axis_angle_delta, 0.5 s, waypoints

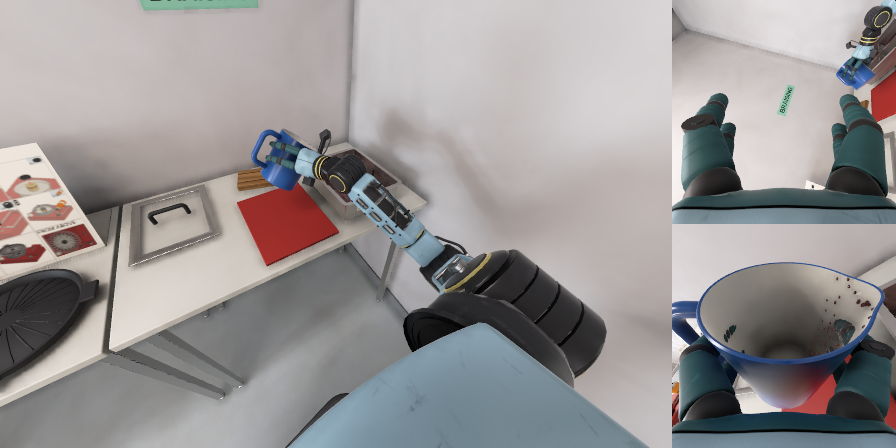R 635 -328 206, 97 10 -21, -6 -77 -64, 101, tips 18 -57 131, 19 60 130, -19 59 131, -19 -56 132. L 411 203 455, 42 -88 22, -9 -28 -95, 112, tips 19 66 131, 19 -66 131, -19 -66 131, -19 66 131. Base. Camera 114 -53 535, 52 -45 -72, -65 -76 0

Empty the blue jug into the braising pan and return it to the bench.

right position: 0.3 13.7 -0.6; rotation: -0.91 -0.05 0.41 16.3; gripper: 8.6; thumb: 0.0 2.8 0.1; index: 0.0 -4.8 -0.1; middle: 0.0 -4.6 -0.2; ring: 0.0 4.5 -0.4
left position: 0.0 0.1 0.0; rotation: -0.90 -0.21 -0.37 0.1; ring: 0.0 0.0 -0.1
base: 0.0 0.0 0.0
